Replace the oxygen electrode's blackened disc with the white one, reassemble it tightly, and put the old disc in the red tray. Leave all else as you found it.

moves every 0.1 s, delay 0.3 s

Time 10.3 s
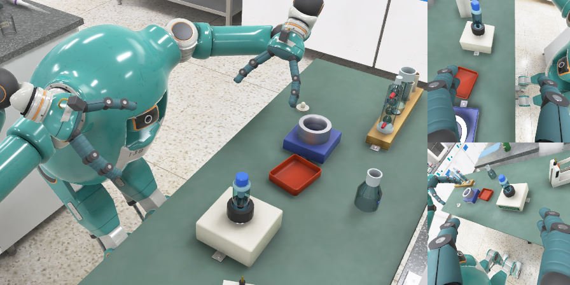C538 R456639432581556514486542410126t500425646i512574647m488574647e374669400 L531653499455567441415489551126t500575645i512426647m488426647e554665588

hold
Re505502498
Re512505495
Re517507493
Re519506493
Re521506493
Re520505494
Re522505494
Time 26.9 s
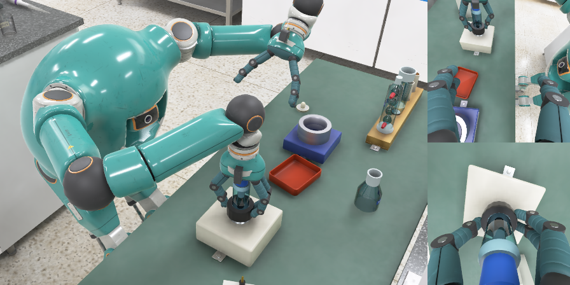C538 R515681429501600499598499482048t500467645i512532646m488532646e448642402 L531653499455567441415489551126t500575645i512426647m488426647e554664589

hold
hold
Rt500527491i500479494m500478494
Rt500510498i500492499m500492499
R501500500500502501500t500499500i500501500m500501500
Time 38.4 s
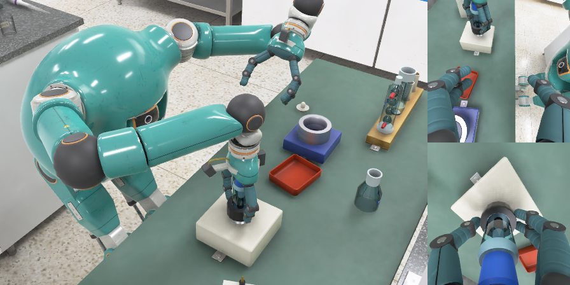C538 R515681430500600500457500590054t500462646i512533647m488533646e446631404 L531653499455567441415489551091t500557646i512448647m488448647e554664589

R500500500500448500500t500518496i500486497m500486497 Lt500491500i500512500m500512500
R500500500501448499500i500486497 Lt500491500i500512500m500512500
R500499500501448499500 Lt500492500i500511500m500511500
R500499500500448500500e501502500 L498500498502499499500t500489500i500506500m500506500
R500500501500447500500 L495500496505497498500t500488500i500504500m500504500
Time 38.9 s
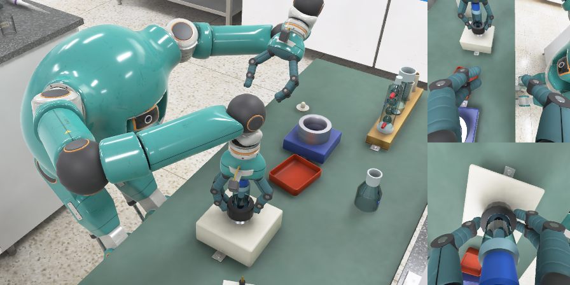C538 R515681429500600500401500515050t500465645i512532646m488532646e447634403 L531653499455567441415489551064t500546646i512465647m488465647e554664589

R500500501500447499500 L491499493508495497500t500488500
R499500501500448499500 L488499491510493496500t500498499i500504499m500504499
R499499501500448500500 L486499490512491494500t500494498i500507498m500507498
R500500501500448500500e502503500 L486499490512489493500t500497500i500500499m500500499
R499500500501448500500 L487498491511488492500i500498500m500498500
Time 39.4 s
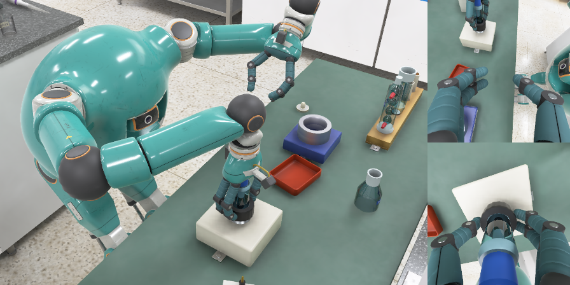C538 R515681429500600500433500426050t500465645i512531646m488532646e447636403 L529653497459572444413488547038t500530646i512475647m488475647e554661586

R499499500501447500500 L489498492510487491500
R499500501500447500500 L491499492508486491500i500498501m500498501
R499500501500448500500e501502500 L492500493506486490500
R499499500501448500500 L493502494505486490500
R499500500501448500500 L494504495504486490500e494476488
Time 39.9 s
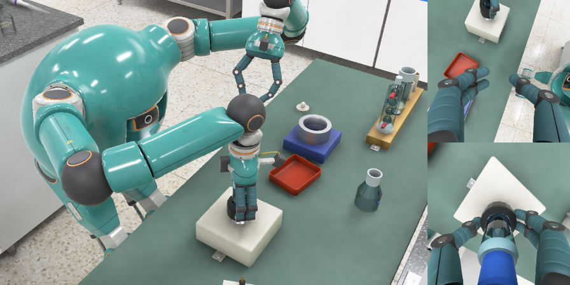C538 R515681429500600500524500403050t500465645i512531646m488532646e448639403 L523653492481587455404492526032t500526646i512476646m488476646e555648574

R499500500500448500500 L495505496502487490500e494476494
R499500500500449500500 L496506497501489491500e495482494
R499500500500457500500 L497506497500491493500e496487495
R500500500500467500500 L498504498500494495500e496489496
R500500500500482500500 Le498494499
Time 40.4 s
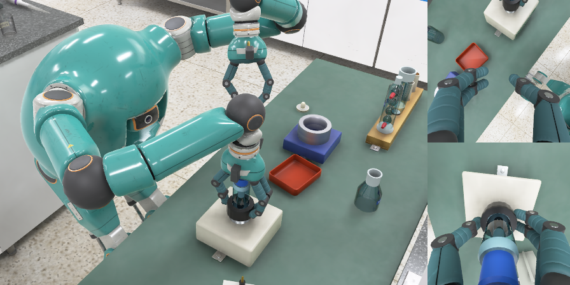C538 R515681429501600500594499466050t500465645i512532646m488532646e448641402 L520655489509592462400509499033t500526646i512475647m488475647e552635567

R500500500500494501500
hold
hold
Rt500513497i500489498m500490498
Rt500504499i500496499m500496499
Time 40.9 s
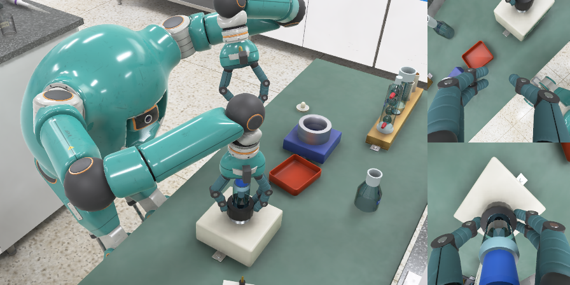C538 R515681429500600500599500516050t500465645i512532646m488532646e449642402 L520657488519591464402517490033t500526646i512475647m488475647e551631565

R500500500500499500500t500499500i500501500m500501500
R499499500t500498500i500502500m500502500
R499497500500498500500t500497500i500503500m500503500
R500494500t500496500i500504500m500504500
R500489500500498500500t500496500i500507500m500507500
R499486500t500497500
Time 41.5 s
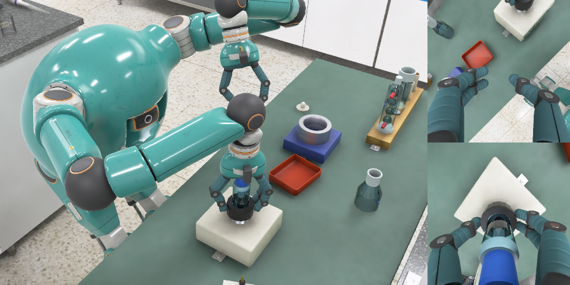C538 R515681429500600500599500517054t500463645i512534647m488534646e449642402 L520657488519591464402517490033t500526646i512475647m488475647e551631565

R500488499500498499500i500504500m500503500
R500493499
hold
R500499500
hold
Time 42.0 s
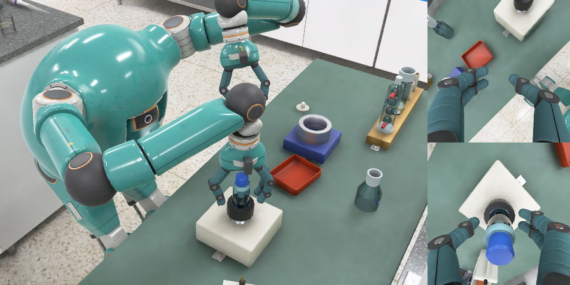C538 R515675429501600500598499521065t500459645i512540647m488541646e449640403 L520657488519591464402517490033t500526646i512475647m488475647e551631565

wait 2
Rt500505500i500495500m500495500
hold
Rt500505500i500495500m500495500
Rt500505500i500495500m500495500
Rt500505500i500495500m500495500
Rt500505500i500495500m500495500
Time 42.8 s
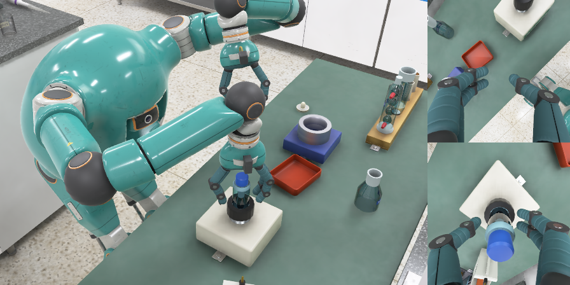C538 R515674429501600500598499521056t500463645i512536647m488537646e449639403 L520657488519591464402517490033t500526646i512475647m488475647e551631565

Rt500505500i500495500m500495500
Rt500505500i500495500m500495500
Rt500505500i500495500m500495500
Rt500505500i500495500m500495500
Rt500505500i500495500m500495500
Rt500505500i500495500m500495500
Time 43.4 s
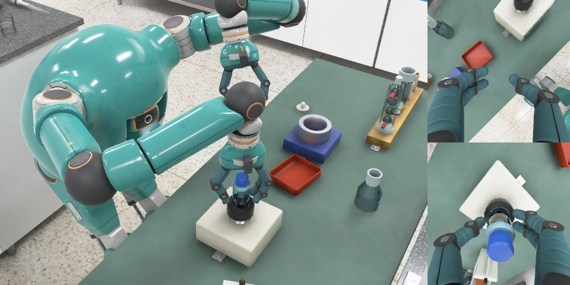C538 R515674429501600500598499521043t500470646i512530647m488530647e449639403 L520657488519591464402517490033t500526646i512475647m488475647e551631565

R500498500t500505500i500495500m500495500
R500496500t500501500i500495500m500495500
R500494500t500505498i500496499m500497499
R500493500t500515495i500490497m500491497
R500494500t500524490i500484494m500485494
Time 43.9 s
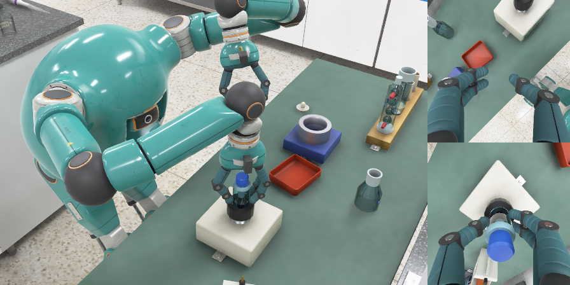C538 R515674429501600500598499521031t500476646i512524647m488524647e449639403 L520657488519591464402517490033t500526646i512475647m488475647e551631565

R500495500t500524490i500483493m500483494
R500497500t500524490i500481493m500482494
Rt500523490
hold
hold
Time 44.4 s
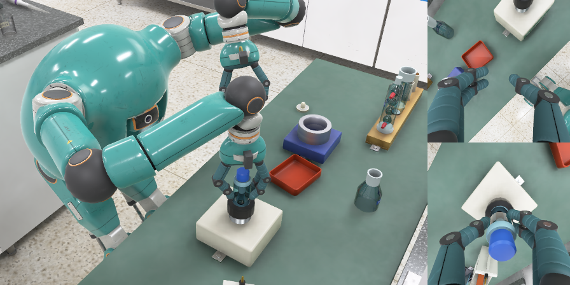C538 R515671429501600500598499521027t500479645i512522647m488522646e449638404 L520657488519591464402517490033t500526646i512475647m488475647e551631565

R500491500e500488503 L499502492
R499482499e497481504 L498503482500501500500
R491474491500503500500e490482501 L497503470500503500500
R482473482500506500500e484486497 L497504459500504500500
R473480471500508500500 L496505450500505499500
R466489464500510500500 L495506444499506499500
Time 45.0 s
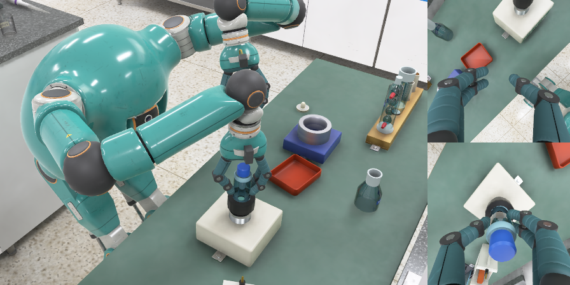C538 R515667429501600500598499521026t500479645i512522647m488522646e449634404 L519657485519591464402516491033t500526646i512475647m488475647e551631561

R462494461500512500500 L494507441499506500500
R462494462500512500500 L494507441499506500500
R464494465500511501500 L495508442499506499500
R468495468500509501500 L495510444499506499500
R476496475500507500500 L496517453500505500500
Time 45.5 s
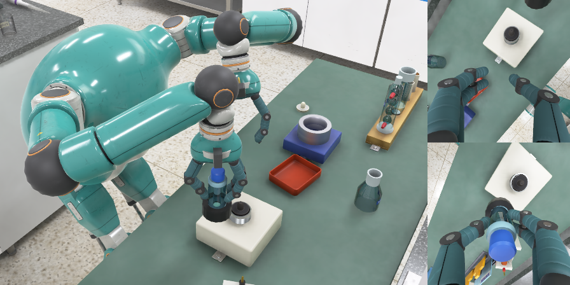C538 R500658413501600500600499504026t500479645i512522647m488522646e433631399 L517660457515591462401516500033t500526646i512475647m488475647e545633540

R484497483500505500500 L497523465501503500500
R492498492e491496501 L500524481502502501500
Re497497501 L500519494502501501500
L500511499
L500503500
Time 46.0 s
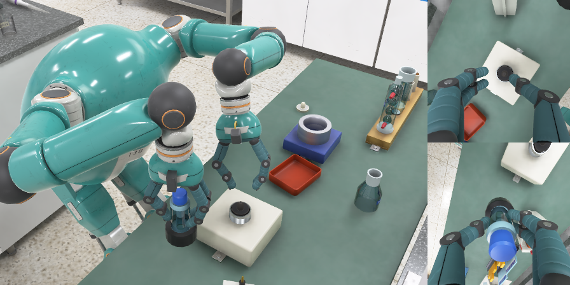C538 R485656398501600500599499488026t500479645i512522647m488522646e418632396 L515668430512592462402516510033t500526646i512475647m488475647e533636520

hold
hold
L498505502t500495500i500504500m500504500
L495511503500501500500t500494500i500505500m500505500
L495513502t500494500i500505500m500505500
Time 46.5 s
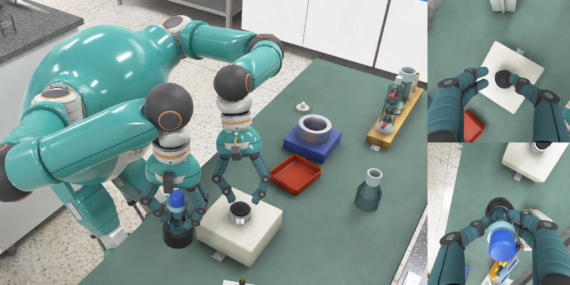C538 R484656397500600500599500488026t500479645i512522647m488522646e418631397 L515673428510593464402515511033t500526646i512475647m488475647e532639518

L497512501t500494500i500505500m500505500
L499509500t500494500i500505500m500505500
L500506500t500494500i500505500m500505500
Lt500494500i500505500m500505500
Lt500494500i500505500m500505500
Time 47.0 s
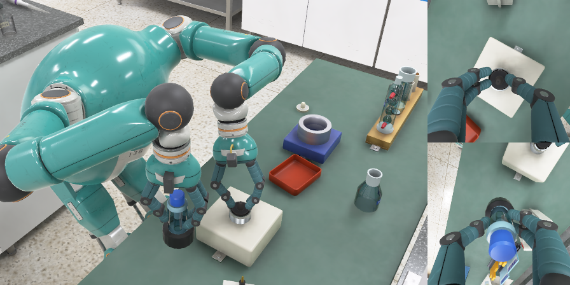C538 R484656397500600500599500488026t500479645i512522647m488522646e418631397 L513679429510593464402515512020t500518646i512481647m488481647e533642519

Lt500494500i500505500m500505500
Lt500499500i500505500m500501500
Lt500500499i500505500
Li500505500
Li500506500
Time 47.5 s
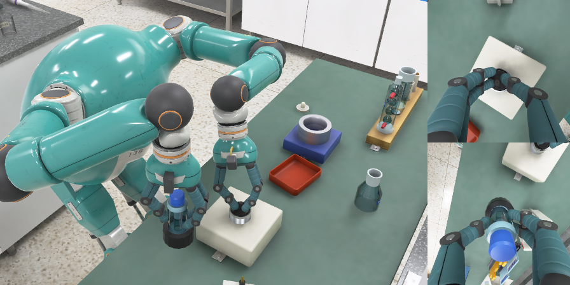C538 R484656397500600500599500488026t500479645i512522647m488522646e418631397 L513680429510593464402515512007t500511647i512488647m488486647e534643519

Lt500496499i500501499m500504499
Lt500492497i500503498m500506498
Li500501498
Lm500507498
L500499500
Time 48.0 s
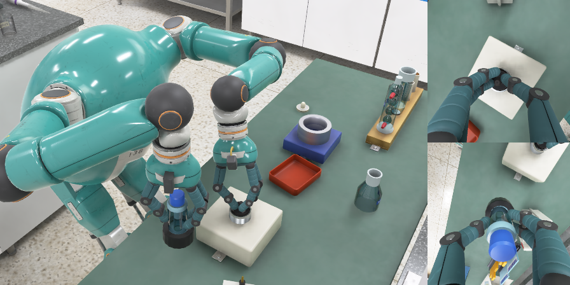C538 R484656397500600500599500488026t500479645i512522647m488522646e418631397 L513680429510593464402515512004t500511646i512494646m488486647e534643519

L500498500i500501500
L500494500m500508497
L500490501
L504485505500499500500
L510482511500497500500t500494498
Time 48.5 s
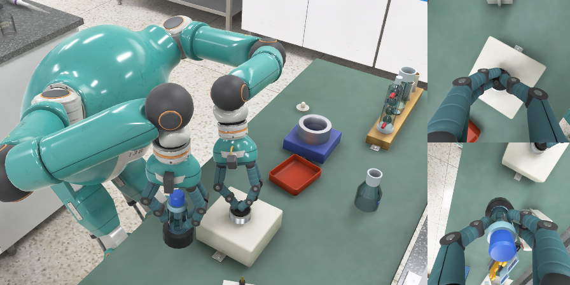C538 R484656397500600500599500488026t500479645i512522647m488522646e418631397 L513679429510593464402515512002t500510645i512496645m488485647e534643519

L520487524500494500500m500508497
L530495536500491500500m500509497
L536501542501489501500
L537504544501489501500i500501499
L537506544500489500500t500493497i500502499m500510496
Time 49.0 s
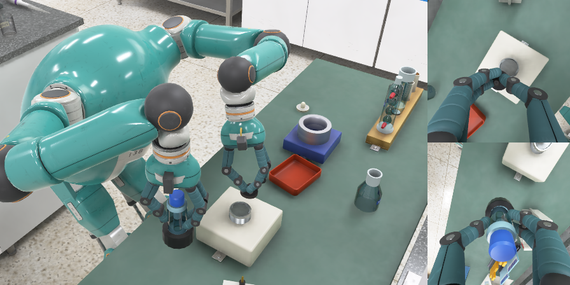C538 R484656397500600500599500488026t500479645i512522647m488522646e418631397 L520672437513593465401515505001t500509645i512496645m488486647e537639523

Rt500522491i500480493 L538506544500489499500
L537508544501489500500t500492497
L535513542501489500500
L526523531500492500500m500511496
L517531520500495500500
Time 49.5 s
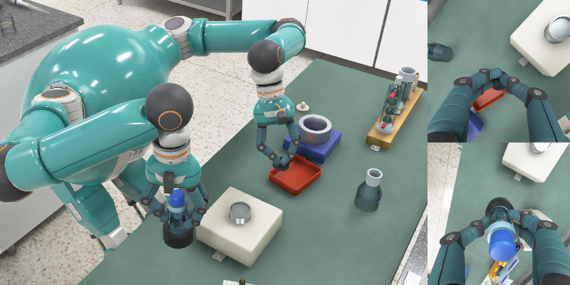C538 R484656397500600500599500488026t500479645i512522647m488522646e418631397 L540675461520593468402515485001t500509645i512497644m488486647e550642547

L508529510
L502522503
L500512500
hold
hold
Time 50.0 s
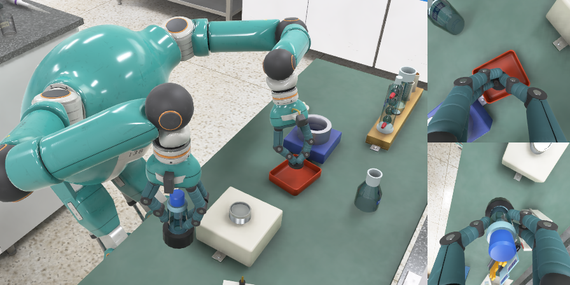C538 R484656397500600500599500488026t500479645i512522647m488522646e418631397 L550688474523593470405515474000t500509645i512498644m488486647e554648563

L501505499
L501511499
L501515500
L501514500
L500511500
L500508500
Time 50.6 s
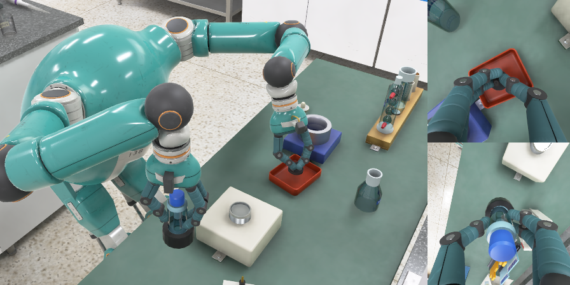C538 R484656397500600500599500488026t500479645i512522647m488522646e418631397 L550692474523593470405515474000t500509645i512498644m488486647e555651563

hold
hold
hold
Lt500496498m500506498
L500500500500499500500t500499500m500501500
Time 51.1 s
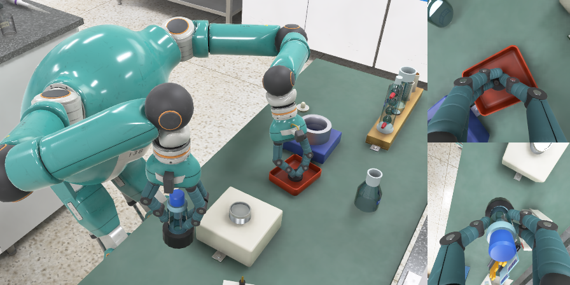C538 R484656397500600500599500488026t500479645i512522647m488522646e418631397 L551697474523593470405515474000t500509645i512498644m488486647e555654563

Lt500502500i500498500m500498500
L500499500t500503500i500497500m500497500
L501494503499499500500t500504500i500495501m500496500
L501486505t500509499i500489501m500493499
L502475509499498501500t500513500i500482502m500489500e500484510
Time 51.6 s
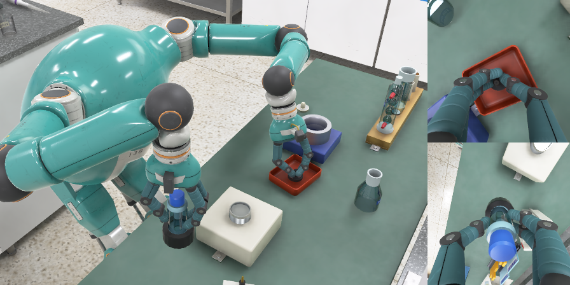C538 R484656397500600500599500488026t500479645i512522647m488522646e418631397 L551697474523593471405515473003t500511646i512497644m488484647e555654563

L503465514499497501500i500484502m500493500
L504459522499495501500t500507500i500488501m500497500
L506460530499493501500
L508469541500490501500
L510482550501488501500
